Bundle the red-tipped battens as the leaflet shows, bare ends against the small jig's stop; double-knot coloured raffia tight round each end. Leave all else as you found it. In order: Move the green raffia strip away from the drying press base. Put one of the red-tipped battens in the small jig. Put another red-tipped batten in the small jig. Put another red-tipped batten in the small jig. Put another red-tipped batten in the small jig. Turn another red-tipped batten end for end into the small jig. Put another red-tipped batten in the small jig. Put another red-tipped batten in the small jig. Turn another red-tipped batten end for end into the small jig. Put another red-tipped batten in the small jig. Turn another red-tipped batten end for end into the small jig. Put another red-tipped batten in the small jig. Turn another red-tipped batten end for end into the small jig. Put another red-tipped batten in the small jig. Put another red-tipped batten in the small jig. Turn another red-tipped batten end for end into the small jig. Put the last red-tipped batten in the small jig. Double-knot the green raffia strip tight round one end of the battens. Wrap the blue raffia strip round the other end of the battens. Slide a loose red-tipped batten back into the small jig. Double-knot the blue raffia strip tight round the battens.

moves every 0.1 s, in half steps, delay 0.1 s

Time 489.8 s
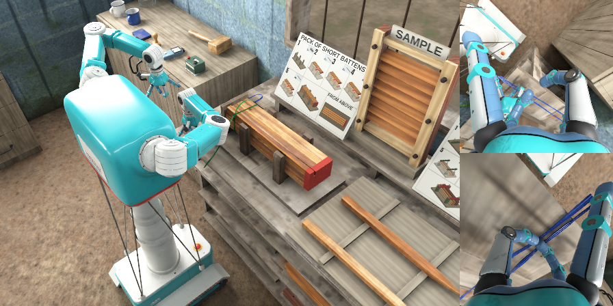C545 R438822607500600501442499581000t500495610i595500610m500507610r405500610e470759543 L404784633500600500439500580018t500516611i593500612m500484611r410500614e339722663

Ri495500504r507500506
Ri495500504r506500505
hold
Rr507500506
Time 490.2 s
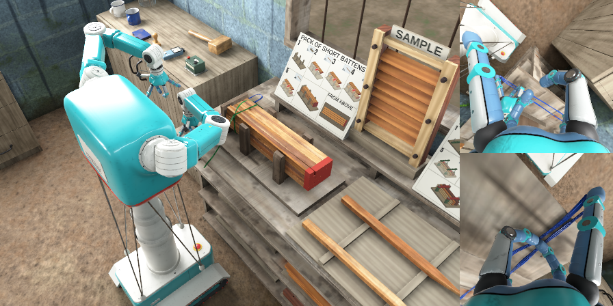C545 R438822607500600501442499581000t500496610i589500615m500507610r406500611e470759543 L404784633500600500439500580018t500516611i593500612m500484611r410500614e339722663

hold
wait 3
R501500497
R501490497
R501474496
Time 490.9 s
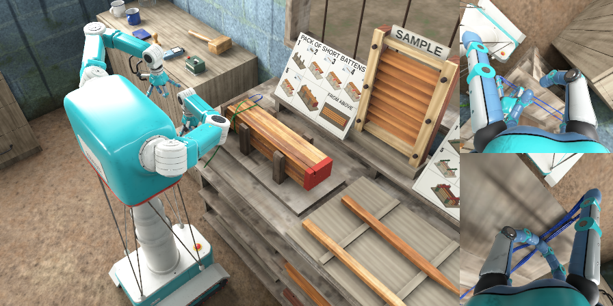C545 R438822607501600501442500581000t500496610i587500616m500507610r407500611e470759543 L404784633500600500439500580018t500516611i593500612m500484611r410500614e339722663

R501458496
R501442496
R501436496r502500501
R501458497
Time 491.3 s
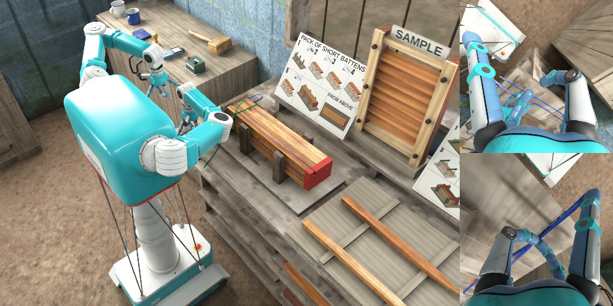C545 R438812606500600500442500581000t500496611i587500616m500507611r413500616e473756543 L404784633500600500439500580018t500516611i593500612m500484611r410500614e339722663

R499484498r502500501
Rr503500502
Rr504500502
R499494498
R503472497500496500500
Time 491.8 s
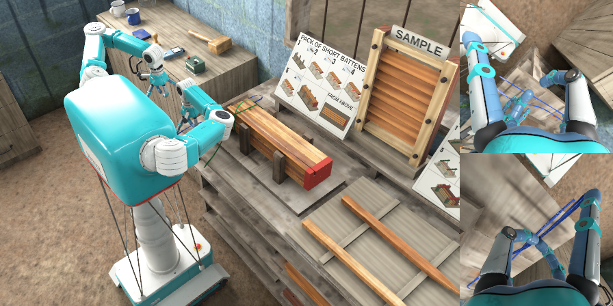C545 R438809606500600500442500581000t500496611i587500616m500507611r416500618e474753543 L404784633500600500439500580018t500516611i593500612m500484611r410500614e339722663

R508448493500492500500r503500501
R511438490500490500500
R511438488500490500500
R511436490500490500500
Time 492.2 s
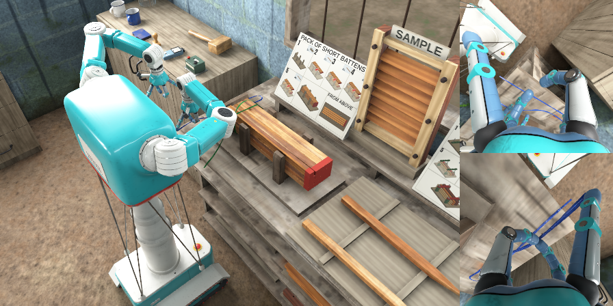C545 R440800605500600500438500579000t500496611i587500616m500507611r421500620e477749543 L404784633500600500439500580018t500516611i593500612m500484611r410500614e339722663

R511436488500488500500
R513440481500486500500
R515444474500484500500e529466491 L503498497
R517446469499482498500e536452486 L522502491
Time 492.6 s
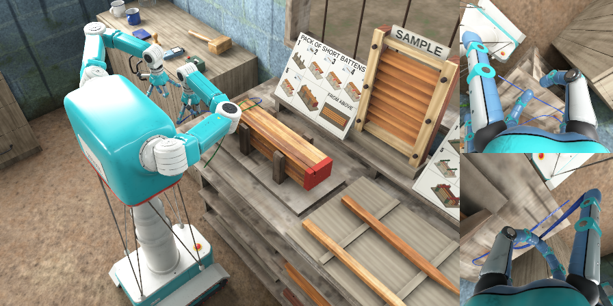C545 R443787602499600500431499573000t500496611i587500616m500507611r421500620e482743542 L404784633500600500439500580018t500516611i593500612m500484611r410500614e339722663

R518448465499480498500e538450481 L543506484500498500500
R519454462498480501500e539446477 L555508482
R521458460498480501500e538456473 L557510482
R526464456500482500500e540476466 L555510480500500500500
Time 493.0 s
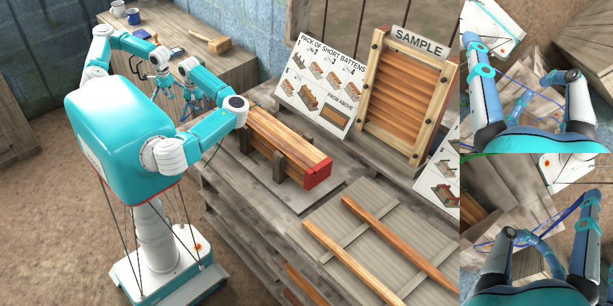C545 R447776595500600500421500562000t500496611i587500616m500507611r421500620e490732538 L412786630500600500439500579018t500516611i593500612m500484611r410500614e349726665

R530474450500486500500e540488462 L555508480
R534482449498488501500e544476454 L555510480
R533488447498488501500e542474453 L553514481500500500500
R533490447500488500500 L546524481
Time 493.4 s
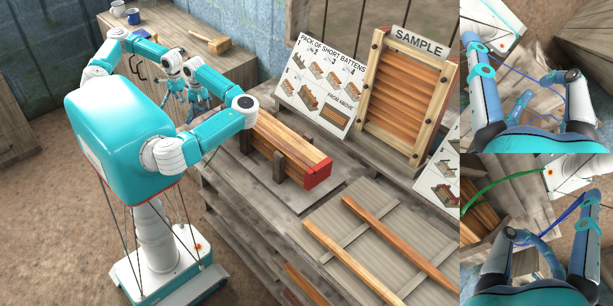C545 R453770584500600500415500552000t500496611i587500616m500507611r421500620e499727529 L424788626500600500439500579018t500516611i593500612m500484611r410500614e363730664

R531492452500490500500 L541532483
R520494470 L536540482
R505496490 L532544483
L531544484
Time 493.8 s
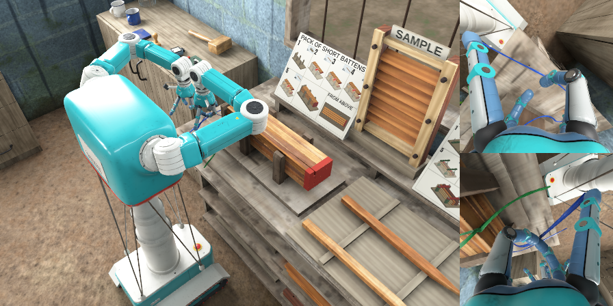C545 R459769575500600500411499546000t500496611i587500616m500507611r421500620e506726520 L433794623499600500439500579018t500516611i593500612m500484611r410500614e374736661

L531542484
L529538484
L523532486
L512518492
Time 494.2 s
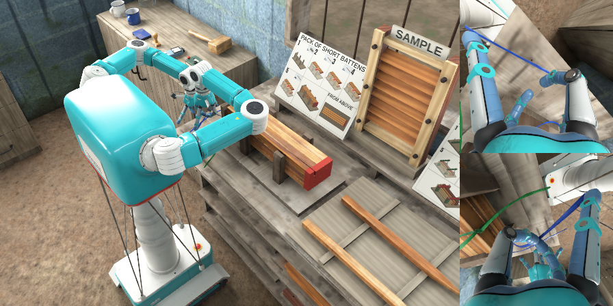C545 R460769575500600500411500546000t500496611i587500616m500507611r421500620e506726520 L440804619499600500439500579018t500516611i593500612m500484611r410500614e381743658

hold
hold
R497496499500498500500
hold
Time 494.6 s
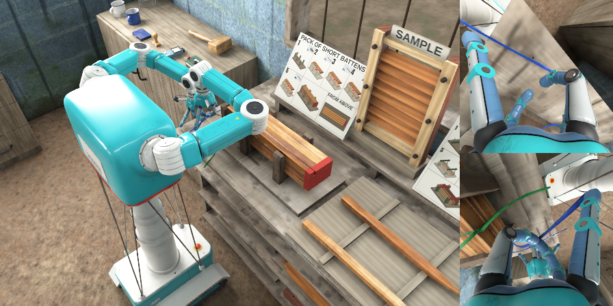C545 R460769575500600500411500546000t500496611i587500616m500507611r421500620e506726520 L442808618500600500439500579018t500516611i593500612m500484611r410500614e382744657

hold
R499498498 L487506494500484500500
L476516491500470500500
L472520490500464500500
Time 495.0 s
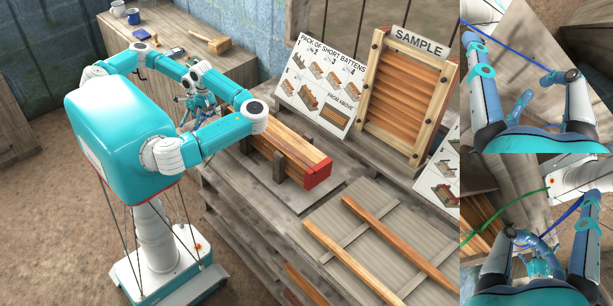C545 R460769575499600500411500546000t500496611i587500616m500507611r421500620e506725520 L441809617500600500435500576018t500516611i593500612m500484611r410500614e382745657

L474518490500466500500
L483510493500480500500
hold
hold
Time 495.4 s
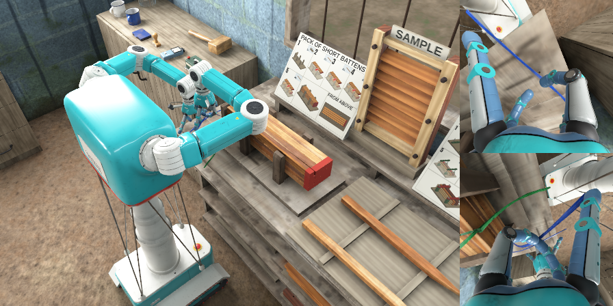C545 R460769575500600500411500546000t500496611i587500616m500507611r421500620e506726520 L436813616500600500420500560018t500516611i593500612m500484611r410500614e378749657

L499498498
L499500498
L497514497
L494528496
L495534497
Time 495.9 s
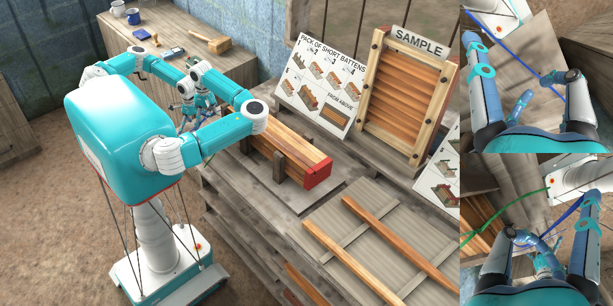C545 R460769575500600500411500546000t500496611i587500616m500507611r421500620e506726520 L436814615499600500420500560018t500516611i593500612m500484611r410500614e378749657

L499530498
L499524498
L499518498
L497512499r496500497
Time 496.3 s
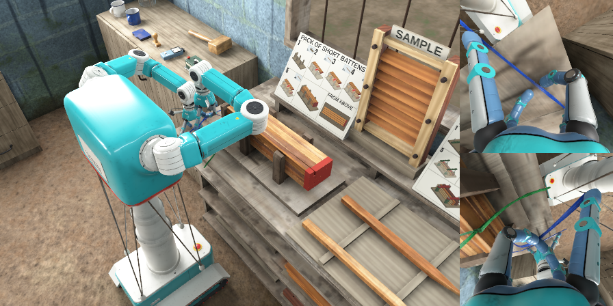C545 R460769575500600500411500546000t500496611i587500616m500507611r421500620e506726520 L436821615499600500420500560018t500516611i593500612m500484611r410500614e378753656

L498510501r496500496
L498510501r496500496
L498508501r495500495
Lt500499501m500502500r497500497
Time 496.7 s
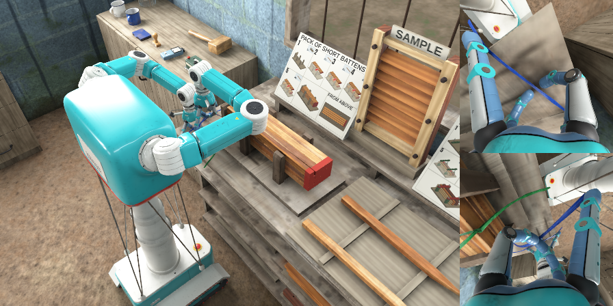C545 R459769575500600500411500546000t500496611i587500616m500507611r421500620e506726520 L436823615500600500420500560017t500515610i593500612m500485610r406500611e378754656

Lt500497499i501500499m500506497r500500499
Lt500494497i498500501m500510494r504500503
Lt500496498i496500503m500507496r506500505
Lt500498500i495500503m500504499r507500506
Lt500499501i496500503m500501502r508500506
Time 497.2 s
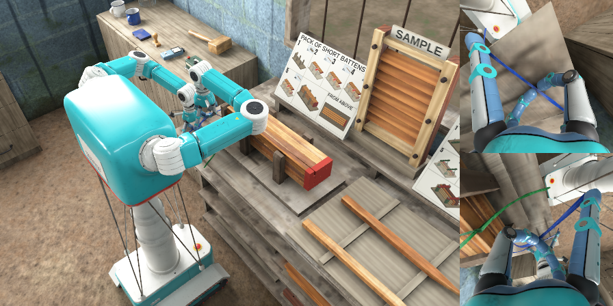C545 R459769575500600500411500546000t500496611i587500616m500507611r421500620e506726520 L436823615500600501420500560007t500511607i591500613m500491606r406500610e378754656

Li496500503m500500502
Lt500499501i496500503r507500506
Lt500499501i496500503m500501501r505500504
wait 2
Lt500499501
Li497500502m500501500
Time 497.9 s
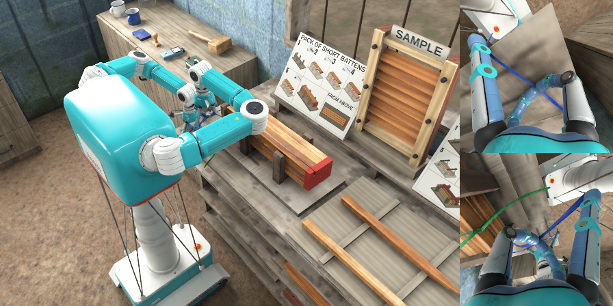C545 R459769575500600500411500546000t500496611i587500616m500507611r421500620e506726520 L436823615500600500420500560001t500508608i589500615m500494608r405500610e378754656

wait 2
Lt500500501m500501500
hold
L498502501
L498496501
L500484500t500499501
L500470500i498500501m500501500
L502456499r505500504
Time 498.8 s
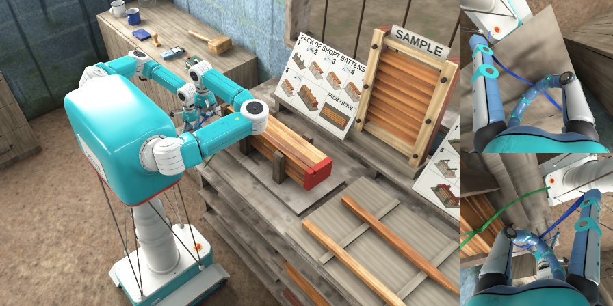C545 R460769575500600500411500546000t500496611i587500616m500507611r421500620e506726520 L436822615500600500420500560000t500507609i587500616m500495608r407500612e378754656

L501442497t500499500m500502500r505500504
L501438496r505500504
L499458496t500498499r503500502
Lm500502499r501500500
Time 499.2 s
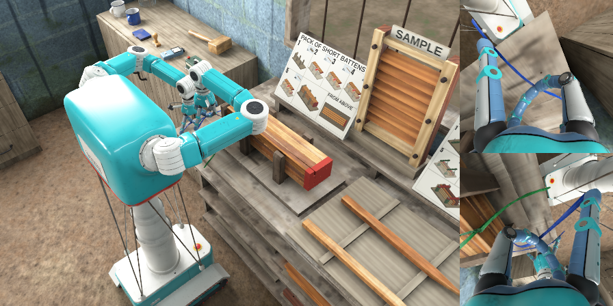C545 R460769575500600500411500546000t500496611i587500616m500507611r421500620e506726520 L436812615500600500420500560000t500507609i583500619m500495609r412500615e379748657

hold
hold
R497494499 L499494498
R497484499e498492501 L500484500e498492501
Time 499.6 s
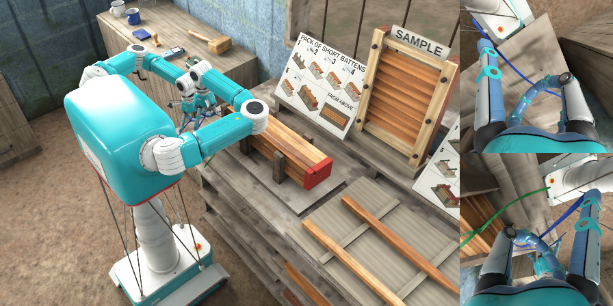C545 R460769575500600500411500546000t500496611i587500616m500507611r421500620e506726520 L436809615500600500420500560000t500506610i582500619m500495609r417500619e379747658

R500472500e498480501 L500472500e496482499
R499460498e497470499 L497460499e495474497
R497450499e498464501 L497450499e495466497
R497448499e496460501 L499448498e497462497
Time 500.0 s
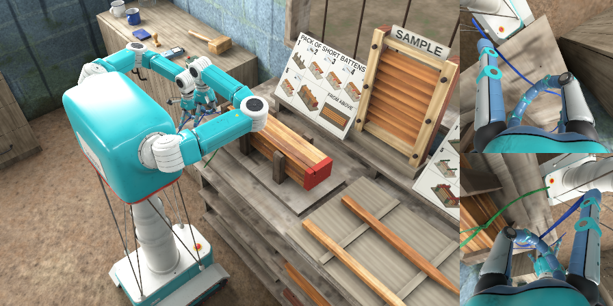C545 R460764575500600500411500546000t500496611i587500616m500507611r421500620e505721520 L436804615500600500420500560000t500506610i582500619m500495609r418500619e378744657

R497452499e497460499 L497452499e497462497
R499452498e497460499 L499452498e497462497
R499452498e498460501 L499450498e497460499
R499454498e498460501 L500454500e497462499
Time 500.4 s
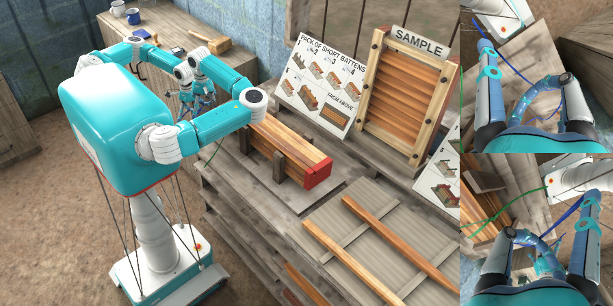C545 R460753575500600500411500546000t500496611i587500616m500507611r421500620e505712520 L436793615500600500420500560000t500506610i582500619m500495609r418500619e378735657

R497456499e498462501 L498458501e497464499
R498458501e498464501 L497460499e497466499
R498460501e498466501 L497460499e497468499
R497462499e500468500 L499462498e497470499
